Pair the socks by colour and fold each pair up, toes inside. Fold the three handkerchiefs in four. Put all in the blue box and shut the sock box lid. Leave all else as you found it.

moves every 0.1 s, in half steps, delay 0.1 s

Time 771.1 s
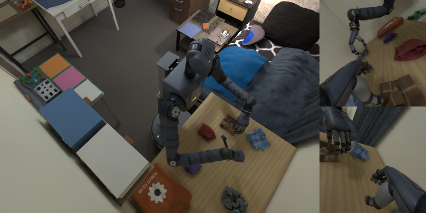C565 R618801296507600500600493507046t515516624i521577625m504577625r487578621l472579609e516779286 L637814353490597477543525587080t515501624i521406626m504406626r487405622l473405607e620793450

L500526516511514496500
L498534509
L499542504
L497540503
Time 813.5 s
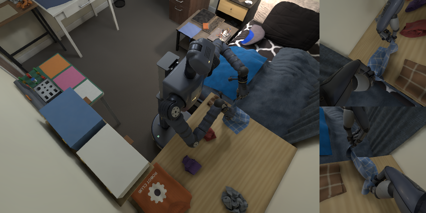C565 R620806373500600500599500490000t514546623i522551626m505551625r487547622l472549610e548790318 L647802410499600504471496596000t516443619i521438628m505456620r488452622l473451609e610754505

Le481542489
Le471566478
Le468574470
Le468574464
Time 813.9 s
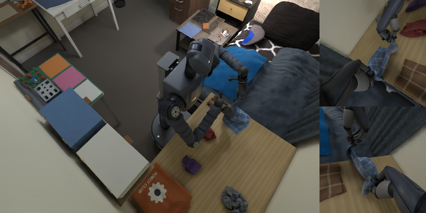C565 R620806373500600500599500490000t514546623i522551626m505551625r487547622l472549610e548790318 L647802411499600504471496596000t516443619i521438628m505456620r488452622l473451609e606762502

Le470570458
Le471568454
Le472564450
Le482542463
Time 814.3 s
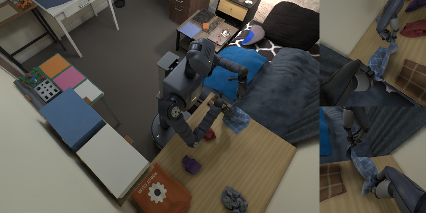C565 R620806373500600500599500490000t514546623i522551626m505551625r487547622l472549610e548790318 L647802410499600504471496596000t516443619i521438628m505456620r488452622l473451609e597782490

hold
hold
hold
hold
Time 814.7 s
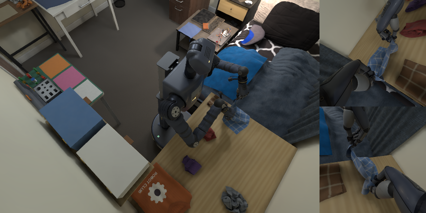C565 R620806373500600500599500490000t514546623i522551626m505551625r487547622l472549610e548790318 L647802411499600504471496596000t516443619i521438628m505456620r488452622l473451609e597783488

R504488495500500497500 L505488494498500499500
R511476491501498496500 L512476489496502499500
R516468487500496494500 L517468486493502499500
R516462487499496492500 L521462484493502499500
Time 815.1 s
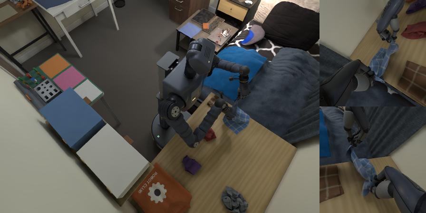C565 R622801372503600500600497491000t514546623i522551626m505551625r487547622l472549610e550788317 L649797408500600501472499596000t516443619i521438628m505456620r488452622l473451609e601783487

R516454487501496490500 L520454486491504498500
R515448486499494492500 L519450487490504497500
R510446488498494490500 L515446489490504497500
R507442492499494489500 L512442492490504497500
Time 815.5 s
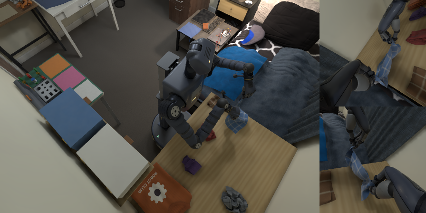C565 R625792369509600499599491494000t514546623i522551626m505550625r487547622l472549610e552786315 L653788405502600495474506596000t516443619i521438628m505456620r488452622l473451609e606782486

R503442497501494490500 L505440497489506498500e526496491
R500440500501494490500e522478490 L500440500489506498500
R497442500499494492500e523476488 L499442502489506498500
R497444500499494492500e526468482 L497444503489506498500
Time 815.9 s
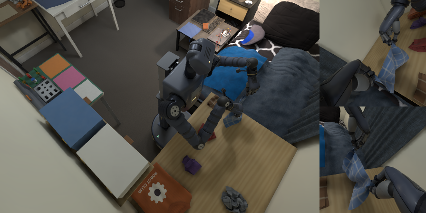C565 R626777369518598500598482499000t514546623i522551626m505550625r487547622l472549610e557780313 L654773405504599485479515597000t516444619i521438628m505456620r488452622l473451609e613779484

R496448502499496492500e525460474 L497448503489504498500
R496452502501496493500e525454471 L496452505491504498500
R496462502501496496500e520454470 L495460503493504499500
R496470502500496497500e517458475 L496468502494504500500
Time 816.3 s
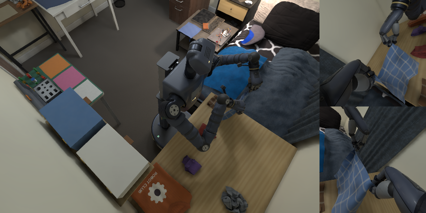C565 R625768369523597501597477502000t514546623i522551626m505550625r487547622l472549610e562774308 L654764405505598479482522596000t516444619i521438628m505456620r488452622l473451609e616778484

R496482502500498497500e510474485 L499482502
hold
hold
hold
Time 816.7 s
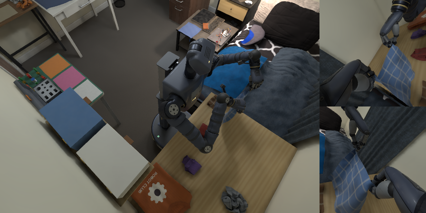C565 R625765369524597501597476503000t514546623i522551626m505550625r487547622l472549610e564768305 L653760405504597477483524596000t516444619i521438628m505456620r488452622l473451609e618777483

hold
hold
hold
hold
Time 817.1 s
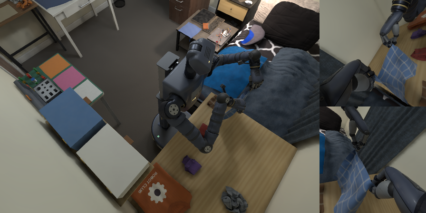C565 R625765369524597501597476503000t514546623i522551626m505550625r487547622l472549610e564768305 L653760405504597477483524596000t516444619i521438628m505456620r488452622l473451609e618777483

hold
hold
hold
hold
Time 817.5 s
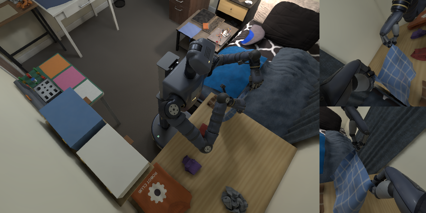C565 R625765369524597501597476503000t514546623i522551626m505550625r487547622l472549610e564768305 L653760405504597477483524596000t516444619i521438628m505456620r488452622l473451609e618777483

hold
hold
hold
hold
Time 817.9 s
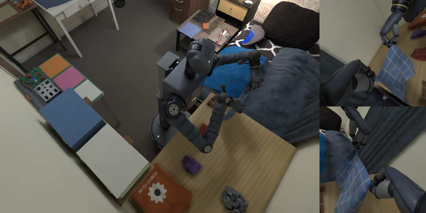C565 R625765369524597501597476503000t514546623i522551626m505550625r487547622l472549610e564768305 L653761405504597477483524596000t516444619i521438628m505456620r488452622l473451609e618777483

hold
hold
hold
R507504495e499494492 L505504494501498498500
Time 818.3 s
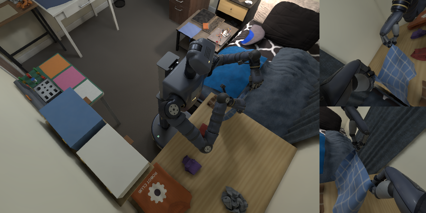C565 R625765369524597501597476503000t514546623i522551626m505550625r487547622l472549610e564768305 L653761405504597477483524596000t516444619i521438628m505456620r488452622l473451609e618777483

R513512490500500503500e497486485 L512510489503498500500
R519516484500502506500e499480480 L517516486504498501500
R520518483500502506500e497486485 L520518483504496501500
R523520483500502506500e497498492 L524520481504496501500
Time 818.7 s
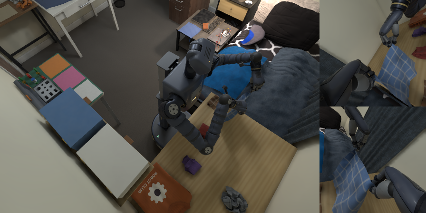C565 R628767367522598501598478502000t514546623i522551626m505550625r487547622l472549610e564765302 L656763403504598479482521596000t516444619i521438628m505456620r488452622l473451609e619776483

R524522481499504504500e495502496 L525522480504496501500
R527524478500504506500 L527524478506496500500
R528526477500504506500 L529524475507496501500
R531528476499504507500 L531528474507494501500
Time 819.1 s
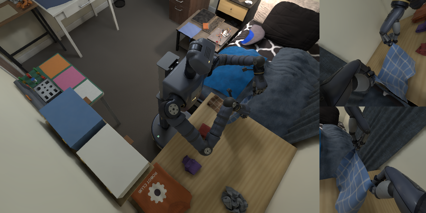C565 R634773362517599500599483499000t514546623i522551626m505550625r487547622l472549610e563765300 L663769398504599485478516596000t516444619i521438628m505456620r488452622l473451609e624773481

R532530475501504508500 L532530475507494501500
R534530476501504508500 L533530473507496501500
R533532473501504508500 L535530472507496501500
R535532475501504508500 L535532472507494501500
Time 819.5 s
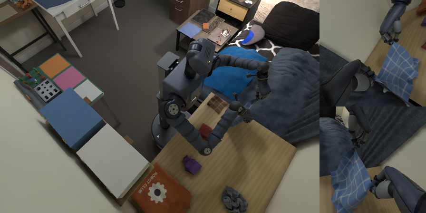C565 R641780356510600500599490496000t514546623i522551626m505550625r487547622l472549610e563766301 L670776392503600491475510596000t517443619i521438628m505456620r488452622l473451609e630772477

R535534472501504508500 L536532470509494502500
R535532472499504507500 L536532470509496502500
R533532473499504507500 L535532472507496501500
R534532476501504508500 L532532472507496501500
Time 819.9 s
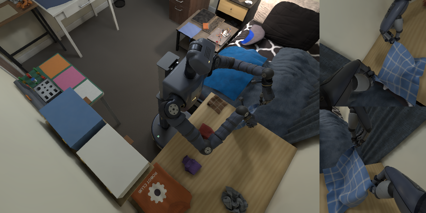C565 R648787351504600500600496493000t514546623i522551626m505550625r487547622l472549610e564766302 L677782387501600497471503596000t517444619i521438628m505456620r488452622l473451609e634772471

R534532476502504507500 L532532472507494501500
R532532475500504506500 L533534473507494501500
R531532474500504506500 L532532475506496502500
R531530476500504506500e513490509 L529530475506496502500
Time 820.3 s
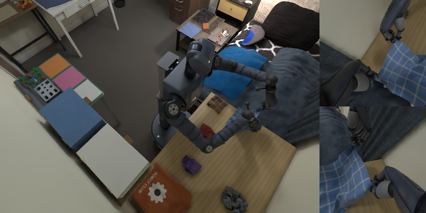C565 R656795345497600500599503490000t514546623i522551626m505550625r487547622l472549610e566765305 L685791380499600503468497595000t516443619i521438628m505456620r488452622l473451609e638773461

R528528479500504506500 L527530478507496501500
R525526480500504506500 L525530480506496500500
R523526483500502506500 L524526481504496501500
R521524484500502506500e513484506 L521522484504496501500
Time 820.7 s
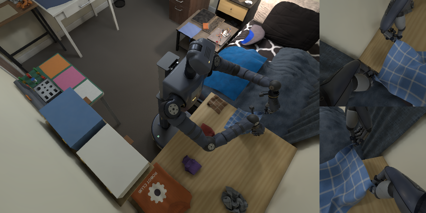C565 R662801341492600501599508488000t514546623i522551626m505550625r487547622l472549610e569763308 L691797376497600507465492593000t517443619i521438628m505456620r488452622l473451609e640774454

R519522484e514476499 L519522484504496501500
R516516487500502503500e511478499 L516518487
R512514489e511486502 L512516489503498500500
R507508492500502500500e504492498
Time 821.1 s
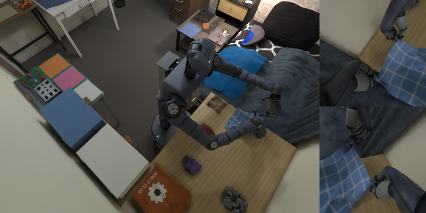C565 R665805338490599501599510487000t514546623i522551626m505550625r487547622l472549610e572759308 L695801373496599510463490592000t517443619i521438628m505456620r488452622l473451609e641773450

Re503498500 L501500498
hold
R499498502
L500500500
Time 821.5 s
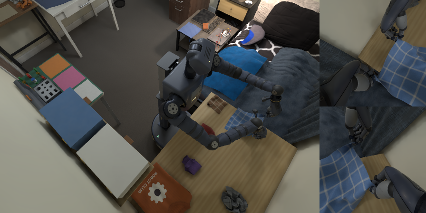C565 R666806337490599501599510486000t514546623i522551626m505550625r487547622l472549610e572759308 L695802373496599510463489592000t517443619i521438628m505456620r488452622l473451609e641774449

R500500500
hold
R497500500 L496500502
R489500506500500497500 L489500506496500499500
R482500511500500494500 L483500514493502496500
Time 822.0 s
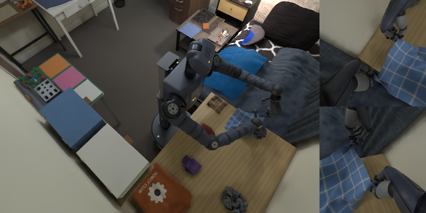C565 R665806338490600501599510486000t514546623i522551626m505550625r487547622l472549610e572759308 L695802373497599510463490592000t517443619i521438628m505456620r488452622l473451609e641774449

R476500516499498492500 L475500520491502495500
R472500518498498487500 L470502522490502497500
R470502519498498487500 L469504524487504497500
R469506521498498487500 L466506524487504497500
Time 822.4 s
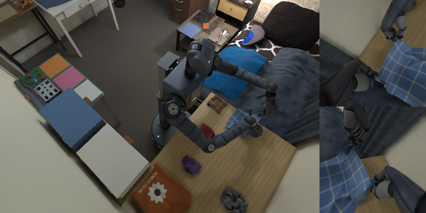C565 R660806341498600500599502487000t514546623i522551626m505550625r487547622l472549610e567763304 L689802377500600502464498593000t517444619i521438628m505456620r488452622l473451609e637776457

R469508521499500486500 L467510527487504494500
R469512521499500483500 L465516528485504495500e453518549
R470520519499498483500 L465524528485504495500
R470528519497498485500 L466530524484504494500
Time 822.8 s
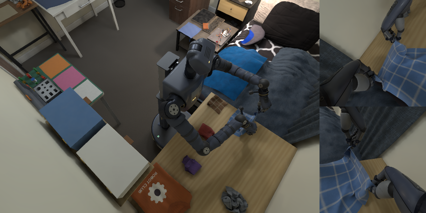C565 R653809346512599499599488488000t514546623i522551626m505550625r487547622l472549610e559770301 L681806383504599490468511594000t516444619i521438628m505456620r488452622l473451609e625780471

R470532519497498485500 L469534524484504494500
R472532521499498486500 L471538525485502495500
R473530519499498489500 L471536525489502498500
R473528519501500490500e475522502 L472534523491502498500
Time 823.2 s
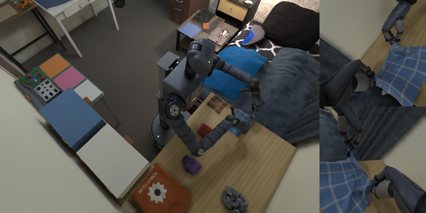C565 R647816350522598498597478490000t514545623i522551626m505550626r487547622l472549610e551778301 L674813388507597479470522593000t516444619i521438628m505457620r488452622l473451609e614783479

R474528518499500492500 L476532519491502498500
R476526516498500493500 L477530517493502499500
R479524516498500493500 L480528517496500499500
R481522513500500494500 L484526515494500498500
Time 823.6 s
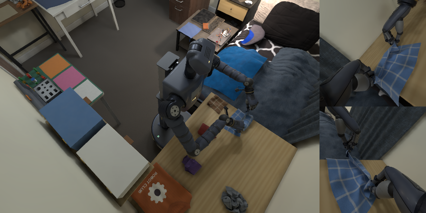C565 R643821354527596497596473490000t514545623i522551626m505550626r487547622l472549610e547781302 L670819392508596474471527592000t516444619i521438628m505457620r488452622l473451609e607784483

R484518510500500494500 L485522511
R488514508 L489518509497500500500
R493508505501500498500 L496508505498500499500
hold
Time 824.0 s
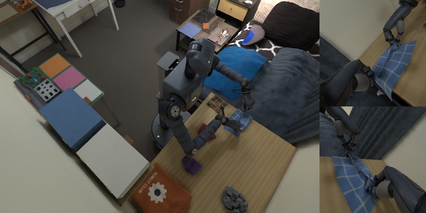C565 R640824356531595497595469490000t514545623i522551626m505550626r487547622l472549610e543785304 L667824394509595471472530591000t516444619i521438628m505457620r488452622l473451609e601785485

L500500500
hold
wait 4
R493500505 L493500505
R485500511500500497500 L487500510497500500500
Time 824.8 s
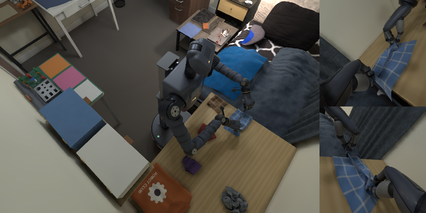C565 R640824356531595497595469490000t514545623i522551626m505550626r487547622l472549610e543785304 L667824394510595471472530591000t516444619i521438628m505457620r488452622l473451609e601785485

R480500514 L483500514
R477500517500500497500 L479500516497500500500
R476500519500500497500 L477502517497500497500
R477502517500500497500 L479502519
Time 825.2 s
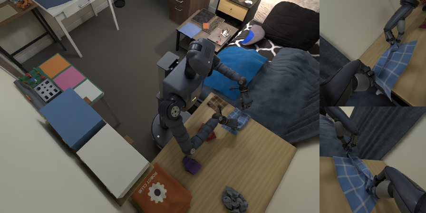C565 R635824360533594497594467490000t514545623i522551626m505550626r487547622l472549610e540788305 L663824398510595469472533590000t516444619i521438628m505457620r488452622l473451609e596783489

R481502516500500497500e492506503 L481502516497500500500
R487500512 L485502511
R492500506 L492500506
hold
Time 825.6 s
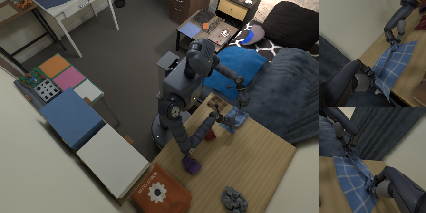C565 R632824362534594497594466490000t514545623i522551626m505550626r487547622l472549610e538789306 L660824400510594468472534590000t516444619i521438628m505457620r488452622l473451609e592782491

hold
hold
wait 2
R503490497496500502500 L503488497502502501500
R507480495493500505500 L507476495
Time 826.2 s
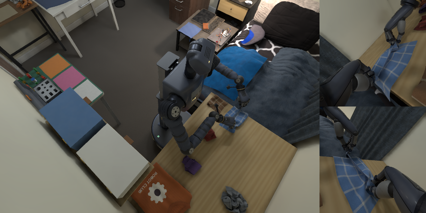C565 R632824362533594495594467490000t514545623i522551626m505550626r487547622l472549610e539788306 L659823400510594468473533590000t516444619i521438628m505457620r488452622l473451609e593782491

R511474496492502506500 L509468492503502503500
R514470493491502508500 L512466489506504505500
R516466490489502509500 L516460487506504505500
R519464487487502510500 L519458484506504505500
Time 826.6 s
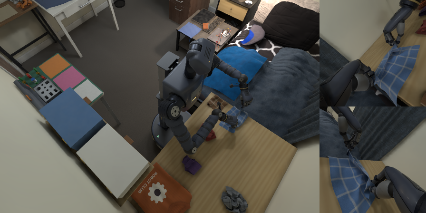C565 R634818361528595490595471491000t514545623i522551626m505550626r487547622l472549610e543786306 L662817398507596471474530592000t516444619i521438628m505457620r488452622l473451609e598780491

R520466486485502511500e544470501 L521458481506504505500
R524466484487502512500 L524458481506504505500
R528466482485502514500 L527462478506504508500
R528468482484502513500 L528464477506504508500
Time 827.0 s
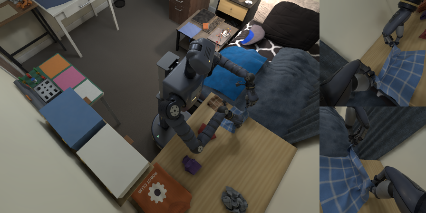C565 R639811357520596479597478492000t514546623i522551626m505550626r487547622l472549610e552781307 L666808395502597476475524594000t516444619i521438628m505457620r488452622l473451609e609777489

R530472481482500511500 L531468476508506507500
R532476478481500513500 L532472475506506508500
R535478477478500513500 L536476473506506508500
R535482477478500513500e547452506 L538478472505506507500
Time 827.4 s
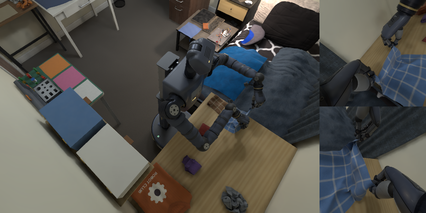C565 R645805352510594466599487494000t514546623i522551626m505550626r487547622l472549610e561774309 L673801389495598481478517596000t516444619i521438628m505457620r488452622l473451609e622773483

R535484477481500513500e545440499 L538480472503504508500
R534486476482500511500e541440501 L538484472503504508500
R531488476484500510500e536446504 L533488473503504505500
R530490478485500508500e528460508 L529490475505504504500
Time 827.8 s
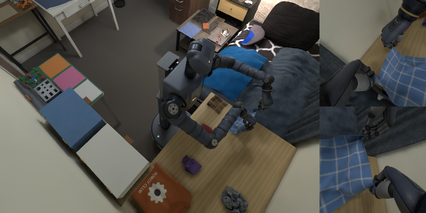C565 R653802346502588453600495496000t514546623i522551626m505550626r487547622l472549610e571762310 L681797383488598485481513597000t516444619i521438628m505457620r488452622l473451609e632772472

R524492481489500506500 L527492478505504504500
R519496487490498505500 L523496483
R511498491 L513498490
R503498497 L503500497500500500500
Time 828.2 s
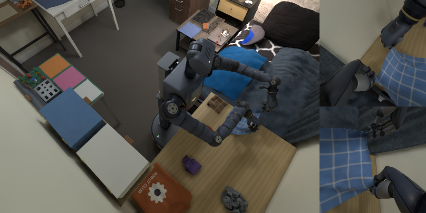C565 R658800342498584446600500497000t514546623i522551626m505551626r487547622l472549610e576756312 L687796379485598487482510598000t516444619i521438628m505457620r488452622l473451609e638771464

L497498500
hold
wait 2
L500500500
hold
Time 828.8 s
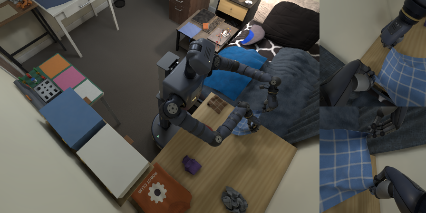C565 R658800342498584446600500497000t514546623i522551626m505551626r487547622l472549610e576756312 L687796379485598487482510598000t516444619i521438628m505457620r488452622l473451609e638771463

hold
R496500505 L495500503
R489500509 L487500510
R481502516 L481500516
R477502517 L476502519
R476502519 L472504521
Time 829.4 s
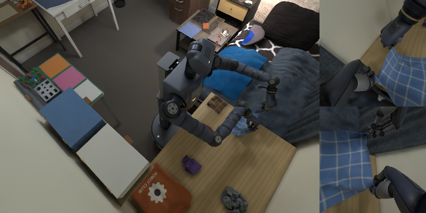C565 R656800344499584446600500497000t514546623i522551626m505551626r487547622l472549610e576757313 L684796381485598487483510598000t516444619i521438628m505457620r488452622l473451609e637772466

R473504519 L472506521
R473508519 L472508523
R472510521 L469508524
R473510522 L469510524
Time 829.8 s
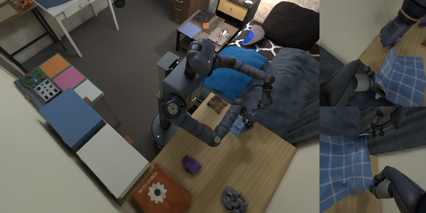C565 R650801348499584446600500497000t514546623i522551626m505551626r487547622l472549610e575759313 L678798386486598487482510598000t516444619i521438628m505457620r488452622l473451609e633771473

R472510521499502502500e499504504 L470514522
R475514520 L472518521
R476518519 L472520521
R477522517 L475522520
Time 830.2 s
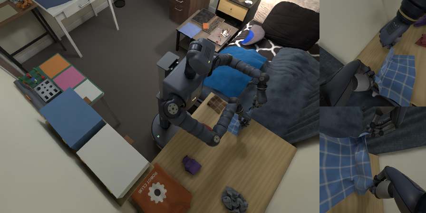C565 R644804353498584445600500496000t514546623i522551626m505551626r487547622l472549610e574761314 L672801391486598487482510598000t516444619i521438628m505457620r488452622l473451609e627771480

R479522516 L477524517502502501500
R481522516 L480526514
R484522513e489522509 L481526513
R485520511e487528510 L485522511e477510509
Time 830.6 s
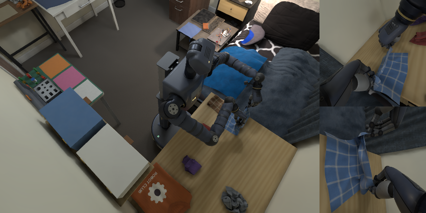C565 R639809357498584445600500496000t514546623i522551626m505551626r487547622l472549610e573764315 L667806395485598488483510598000t516444619i521438628m505457620r488452622l473451609e623771485

R488516508e485526508 L488518508
R493510505 L492510503
L496504502
hold
